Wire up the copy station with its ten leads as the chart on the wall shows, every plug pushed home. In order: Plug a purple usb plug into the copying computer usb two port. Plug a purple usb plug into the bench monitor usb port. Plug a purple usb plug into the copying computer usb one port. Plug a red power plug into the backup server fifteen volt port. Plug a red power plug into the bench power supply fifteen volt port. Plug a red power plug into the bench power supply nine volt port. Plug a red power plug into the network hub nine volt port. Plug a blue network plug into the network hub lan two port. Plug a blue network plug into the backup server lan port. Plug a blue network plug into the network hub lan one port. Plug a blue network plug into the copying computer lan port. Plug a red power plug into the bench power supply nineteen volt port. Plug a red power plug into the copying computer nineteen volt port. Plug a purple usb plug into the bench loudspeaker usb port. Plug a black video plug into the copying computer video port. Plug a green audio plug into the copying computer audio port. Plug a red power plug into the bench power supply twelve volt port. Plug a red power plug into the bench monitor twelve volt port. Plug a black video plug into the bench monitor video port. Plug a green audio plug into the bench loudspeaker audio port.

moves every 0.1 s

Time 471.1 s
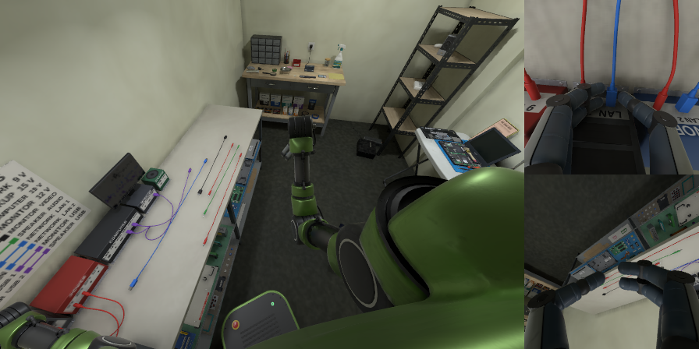C551 R533640394478596520431500427016t500483630i512516631m488516631e541647309 L314715232488599504480501402019t500518645i512482647m488481646e408652227 E476550

L503484498
L508474497
L516465496m500501500
L526459494t500501500m500502500
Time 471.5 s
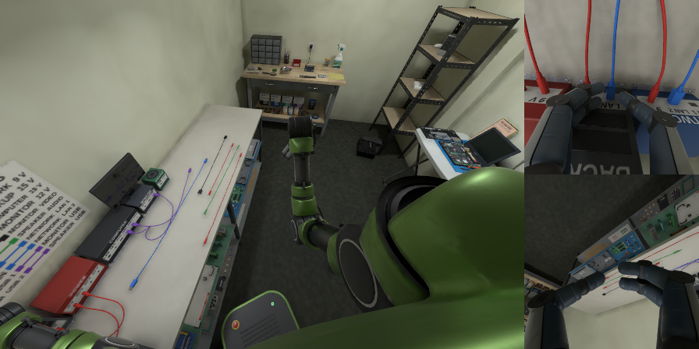C551 R533640394478596520431500427016t500483630i512516631m488516631e541647309 L315710231488599504480501402020t500518645i512482647m488479647e410653226 E476550

L534457493i500499500
L536462492t500502500
L534469493
L526478495
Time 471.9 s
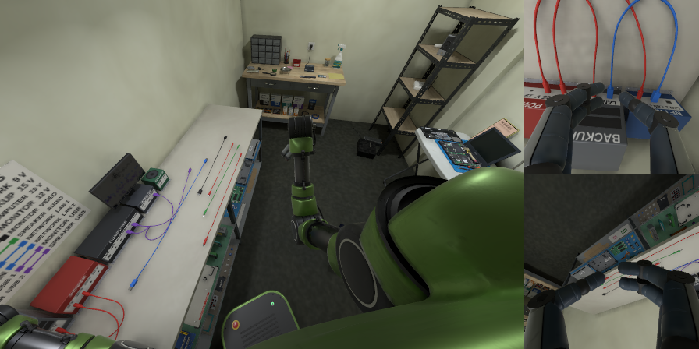C551 R533640394478596520431500427016t500483630i512516631m488516631e541647309 L326696229487599504480501402021t500519645i512482647m488481647e419656224 E476550

L518485496
L510491497
L505496498
hold
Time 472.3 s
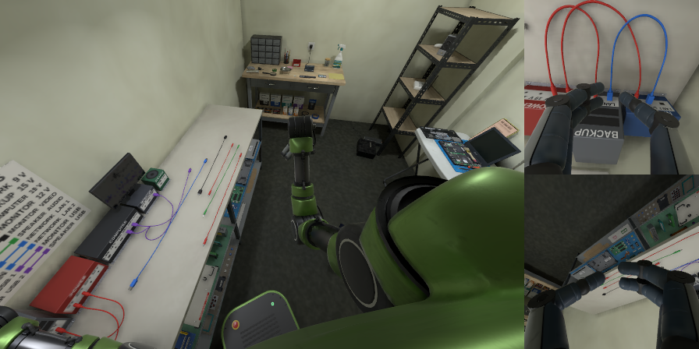C551 R533640394478596520431500427016t500483630i512516631m488516631e541647309 L330692228488599504480501402021t500520645i512481647m488481647e422657223 E476550

hold
hold
B502499500
B506496500
B513491500
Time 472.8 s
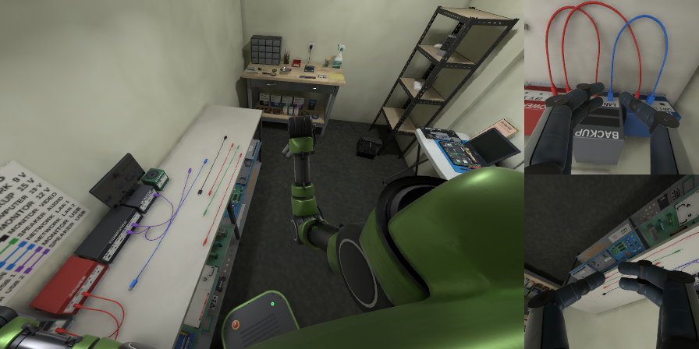C551 R533640394478595520431500427016t500483630i512516631m488516631e541647310 L331692229488599504480501402021t500520645i512481647m488481647e422657224 E476550

B520485500
B527480499
B533476499
B538472499
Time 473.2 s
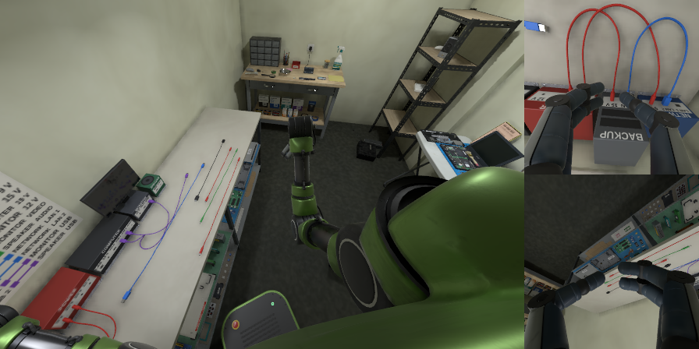C551 R533640394478596520431500427016t500483630i512516631m488516631e541647310 L331692229488599504480501402021t500520645i512481647m488481647e422657224 E476550

B543469500
B547466500
B551463500
B554461499
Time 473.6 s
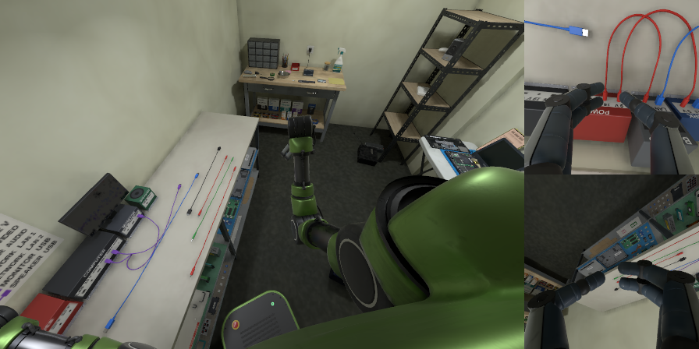C551 R533640394478596520431500427016t500483630i512516631m488516631e541647310 L331692229488599504480501402021t500520645i512481647m488481647e422657224 E476550

B557459499
B558458499
B559457499
B559457499
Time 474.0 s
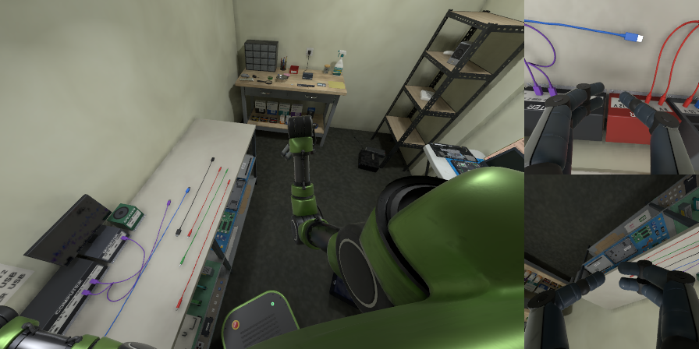C551 R533640394478596520431500427016t500483630i512516631m488516631e541647309 L330692228488599504480501402021t500520645i512481647m488481647e422657223 E476550

B559457499
B557458500
B555460500
B552463499
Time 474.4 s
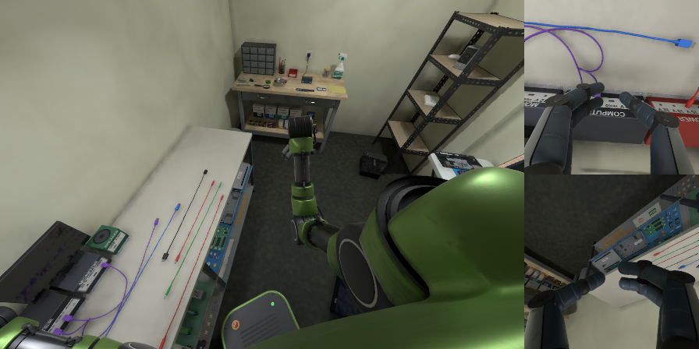C551 R533640393478596520431500427016t500483630i512516631m488516631e541647308 L330692228488599504480501402021t500520645i512481647m488481647e422657223 E476550

B548465499
B543468499
B538472500
B533476500
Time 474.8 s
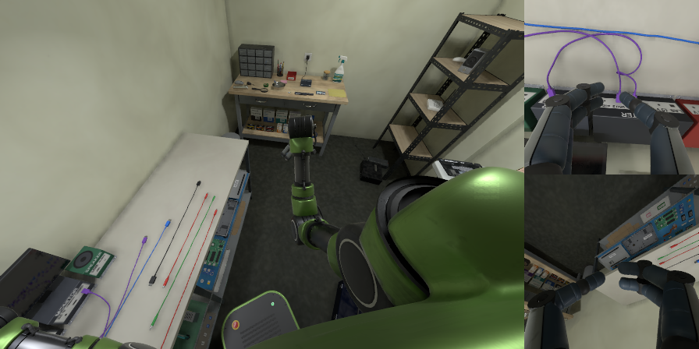C551 R533640393478596520431499427016t500483630i512516631m488516631e541647308 L330692227488599503480501402021t500520645i512481647m488481647e422657222 E476550

B528480500
B522485499
B515490500
L499500498501500500500 B507494500
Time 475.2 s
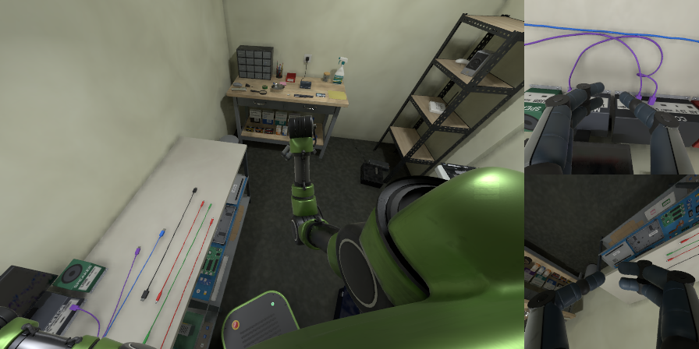C551 R533640393478596520431499427016t500483630i512516631m488516631e540647307 L330692227488599503480501402021t500520645i512481647m488481647e422657222 E476550

hold
hold
hold
hold
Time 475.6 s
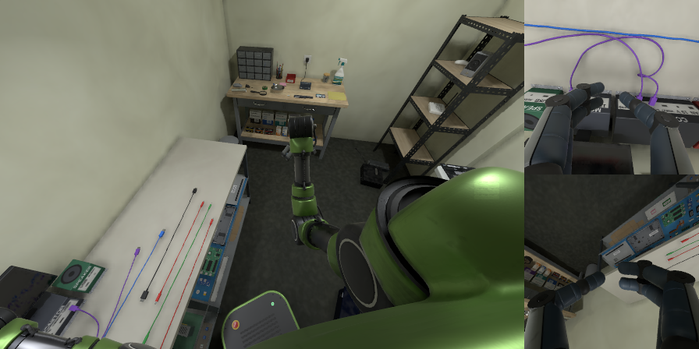C551 R533640394478595520431500427016t500483630i512516631m488516631e541648310 L330692228488599504480502402021t500520645i512481647m488481647e422657224 E476550

hold
hold
hold
hold
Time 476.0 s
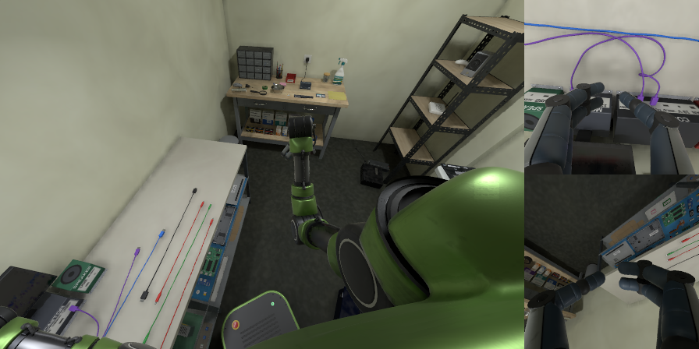C551 R533640394478596520431500427016t500483630i512516631m488516631e541647309 L330692228488599504480502402021t500520645i512481647m488481647e422657223 E476550

hold
hold
hold
hold
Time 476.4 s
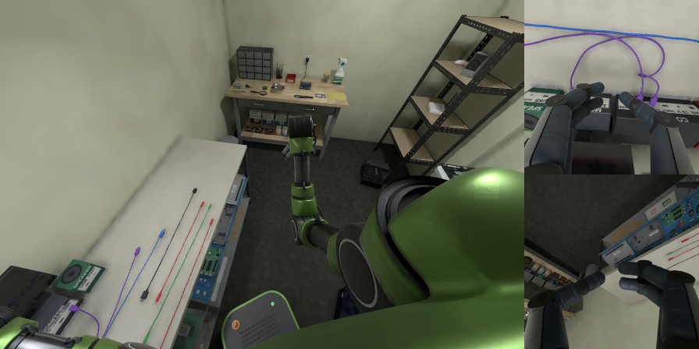C551 R533640394478596520431500427016t500483630i512516631m488516631e541647309 L330692228488599504480502402021t500520645i512481647m488481647e422657223 E476550

L497500487501493502500t500502500i500498500m500498500
L493500472503484503500
L488501455504475505500t500502500
L486502443505469507500
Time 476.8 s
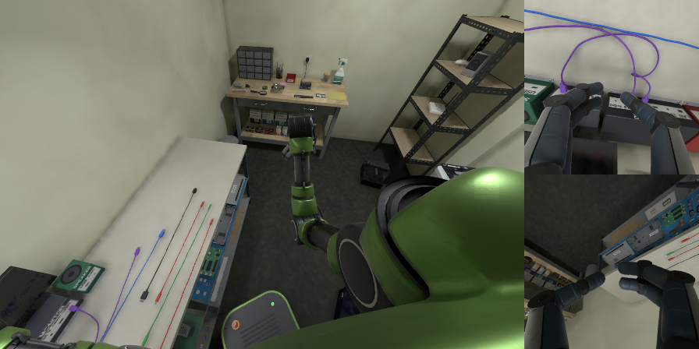C551 R533640394478596520431500427016t500483630i512516631m488516631e541647309 L328692221485599505493504400025t500521645i512480647m488480647e421657222 E476550

L487502433504464508500
L490502428504462508500
L494502424503461508500
L498503422502461508500
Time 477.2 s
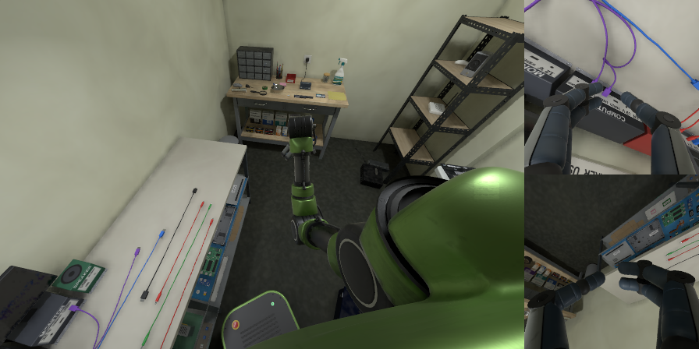C551 R533640394478596520431500427016t500483630i512516631m488516631e541647309 L324693200475597501533510406025t500522645i512480647m488479647e417656217 E476550

L503503420501461507500
L508503419501461506500
L513504419500461505500
L516506422500463505500
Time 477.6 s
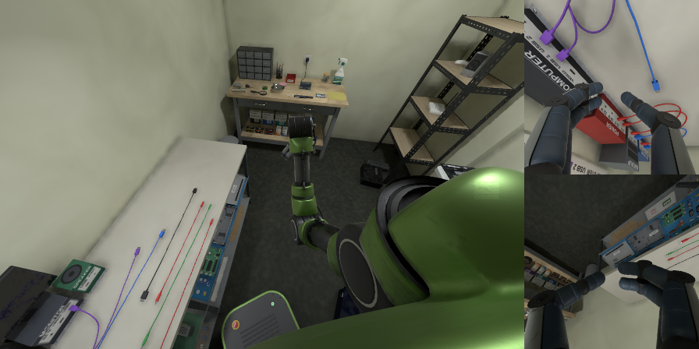C551 R533640394478596520431500427016t500483630i512516631m488516631e541647309 L325694174469595491568515429025t500522645i512480647m488479647e413654210 E476550

L519508430499466503500
L519509440499471501500
L517511456500479499500
L512511471501486498500
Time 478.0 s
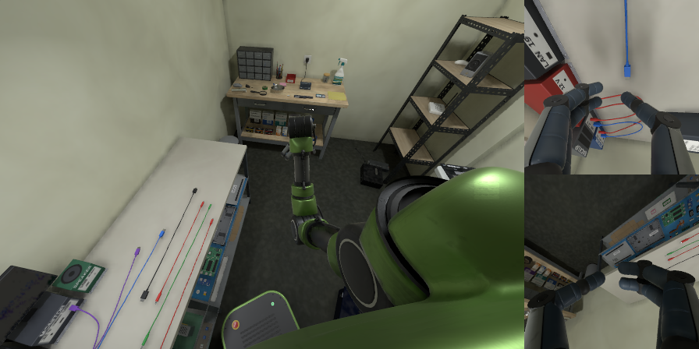C551 R533640394478596520431500427016t500483630i512516631m488516631e541647309 L331698153472594480588517456025t500522645i512480647m488479647e410652204 E476550

L508508485
L504504493
L502500497500499499500
hold
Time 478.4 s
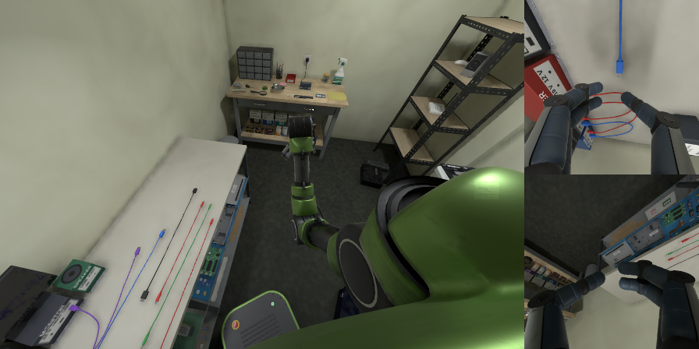C551 R533640394478596520431500427016t500483630i512516631m488516631e541647309 L332700149475595479591516462025t500522645i512480647m488479647e409651202 E476550

hold
hold
L500509499503500496500
L498519498506500491500
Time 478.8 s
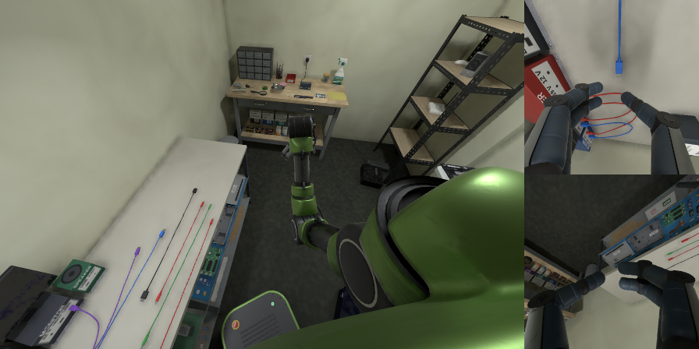C551 R533640394478596520431500427016t500483630i512516631m488516631e541647309 L332701149477595481591514462025t500522645i512480647m488479647e408651201 E476550

L498529498509501486500
L499536498510501483500
L501541499509501486500
L502542500506501490500
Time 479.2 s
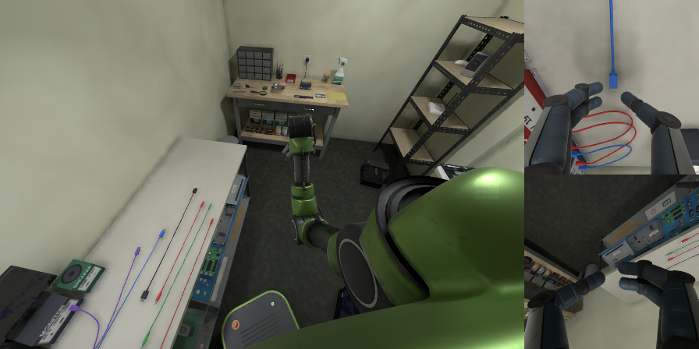C551 R533640394478596520431500427016t500483630i512516631m488516631e541647309 L332713149494599491592502462025t500522645i512480647m488479647e398644196 E476550

L503537501
L503529501501500498500
L502518501
L501510500
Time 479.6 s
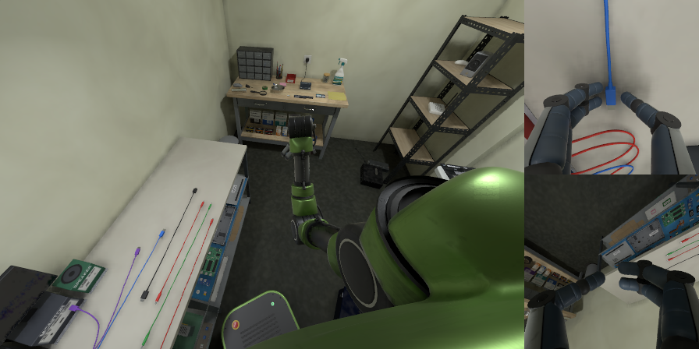C551 R533640394478596520431500427016t500483630i512516631m488516631e541647309 L333723149497600492592500462025t500522645i512480647m488479647e393640194 E476550

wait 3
Li500499500
hold
hold
L501500499t500495500i500505500m500505500
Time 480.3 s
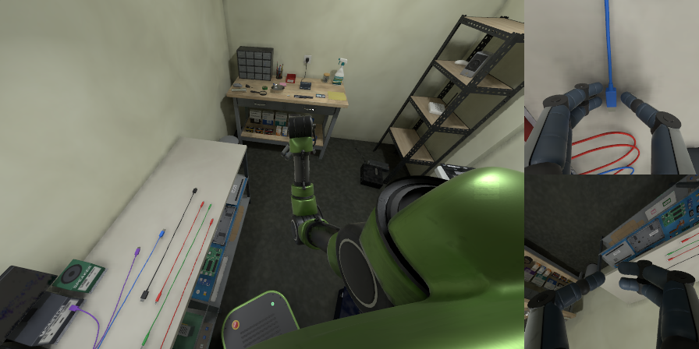C551 R533640394478596520431500427016t500483630i512516631m488516631e541647309 L332723149497600492592500462025t500522645i512480647m488479647e392640194 E476550

L501501499
Lm500505500
Lt500495500i500505500m500505500
Lt500495500i500505500m500505500
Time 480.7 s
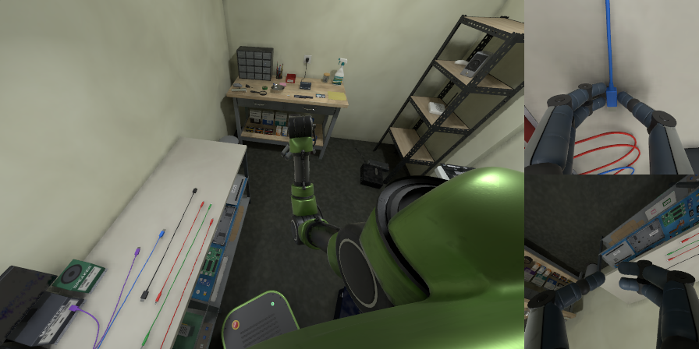C551 R533640394478596520431500427016t500483630i512516631m488516631e541647309 L332723149497600492592500462014t500516645i512484646m488485647e392640194 E476550

Lm500505500
Lt500501500i500499500m500505500
Lt500496498i500503499m500503499
Lt500490496i500507497m500506497
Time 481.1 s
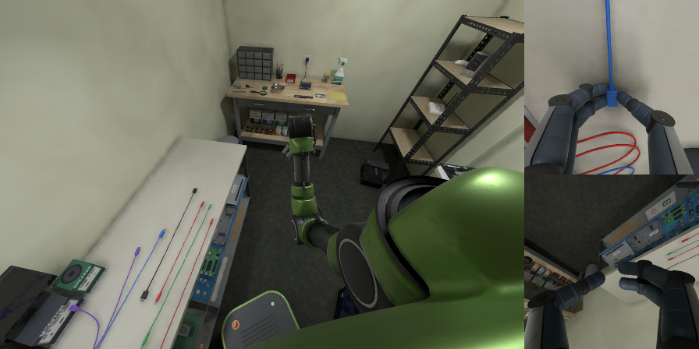C551 R533640394478596520431500427016t500483630i512516631m488516631e541647309 L332723149497600492592500462012t500515645i512485646m488488647e392640193 E476550

Lt500486494i500510496m500508496
Lm500509496
Li500510497
L502500500m500510496
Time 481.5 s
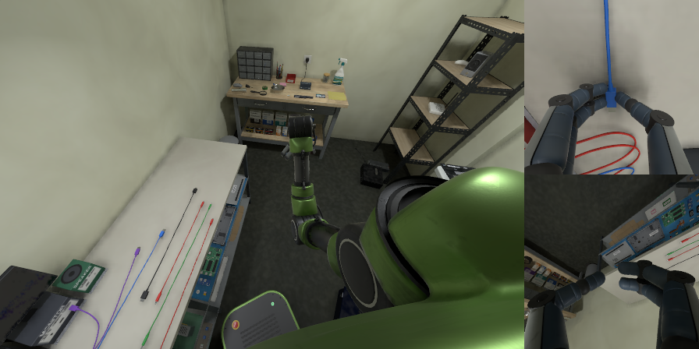C551 R533640394478596520431500427016t500483630i512516631m488516631e541647309 L332723149497600492592500462009t500513644i512486646m488487647e392640194 E476550

hold
hold
L501492499
L501482498501503500500
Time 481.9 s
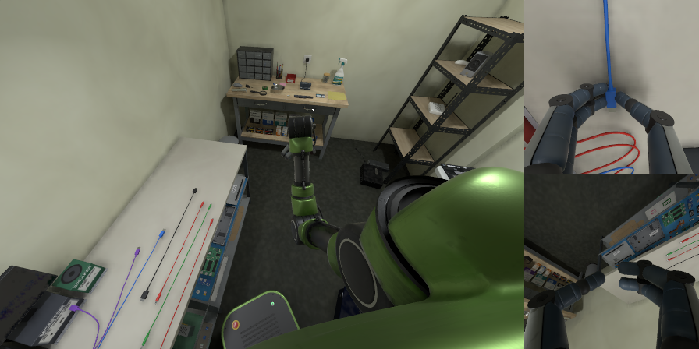C551 R533640394478596520431500427016t500483630i512516631m488516631e541647309 L332723149497600492592500462009t500513644i512486646m488487647e393640194 E476550

L502467497501508500500t500491497i500509497m500508497
L505456499501515500500t500493497i500507497m500507497
L511452505501523501500
L516455512502530502500t500491497i500509497m500508497
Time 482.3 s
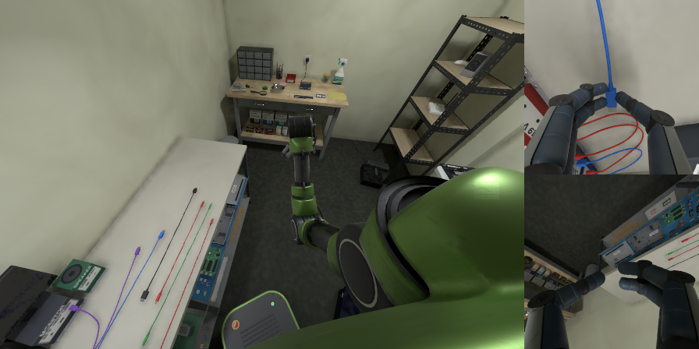C551 R533640394478596520431500427016t500483630i512516631m488516631e541647310 L334710150495600494584501446010t500514645i512486646m488488646e399645197 E476550

L520464519502536502500t500489496m500509497
L522473524501538501500m500509496
L523481527500539500500i500510496
L524484527499539500500m500510496
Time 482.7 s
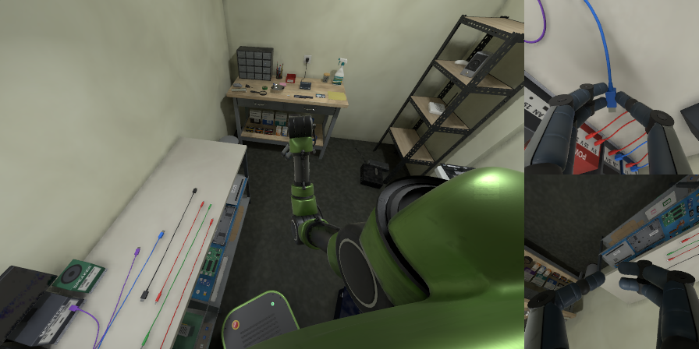C551 R533640394478596520431500427016t500483630i512516631m488516631e541647309 L339702156492600498560503420010t500513645i512486646m488488646e412653204 E476550

L524486525499536500500
L523487522498532500500t500493498i500507498m500506498
L519489517498525499500t500492497i500508497m500507497
L515491512498519499500i500507498
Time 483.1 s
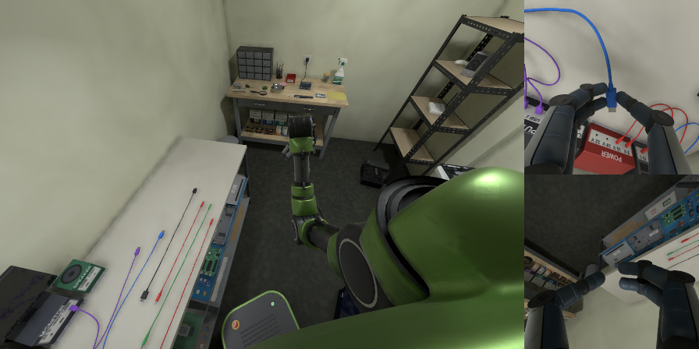C551 R532640394478596520431500427016t500483630i512516631m488516631e540647309 L347697164492600499523501403010t500514645i512486646m488488646e425658210 E476550

L509494507499512500500t500492497m500506498
L505497503499506500500
hold
hold
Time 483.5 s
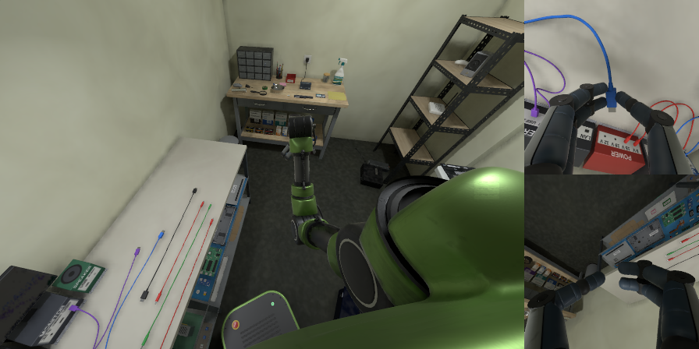C551 R533640394478596520431500427016t500483630i512516631m488516631e541647309 L348696166492600499516500401010t500514645i512486647m488487646e429658212 E476550

hold
B498501500
B493505500
B485511500
L500500496 B477516500
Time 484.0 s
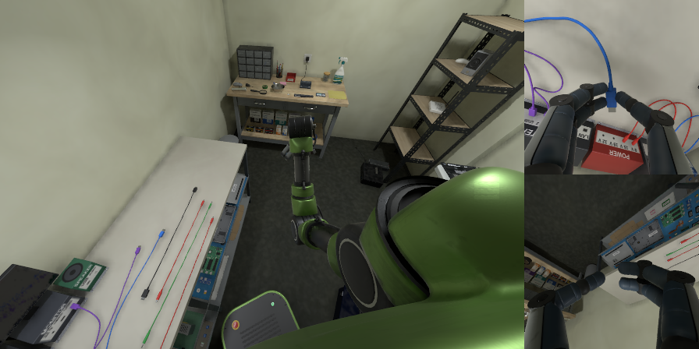C551 R532640393478596520431499427016t500483630i512516631m488516631e540647306 L348696165492600498516500401010t500514645i512486647m488487646e428658209 E476550

B470521501
B463527501
B457531501
L499501499 B452534500
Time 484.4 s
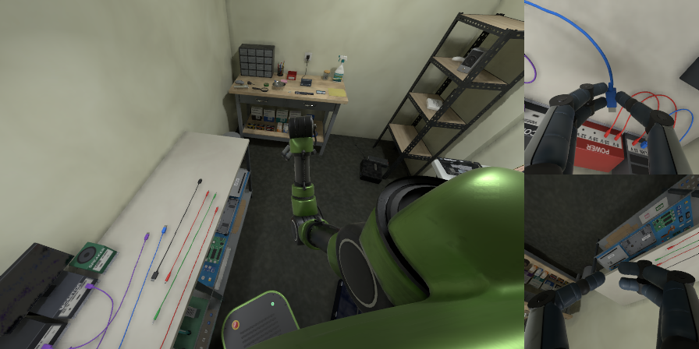C551 R533640393478596520431499427016t500483630i512516631m488516631e540647305 L348696165492600499516500401010t500514645i512486647m488487646e428658208 E476550

B448537501
B445540501
B443541501
B442541501
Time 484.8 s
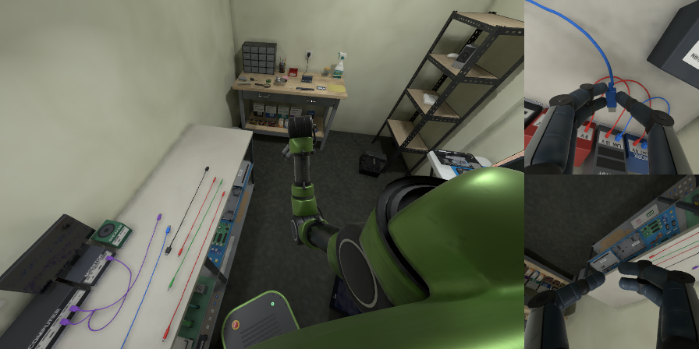C551 R533640394478596520431500427016t500483630i512516631m488516631e541647309 L348696165492600499516500401010t500514645i512486647m488487646e429658211 E476550

B442541501
B444540501
B446538501
B450536501
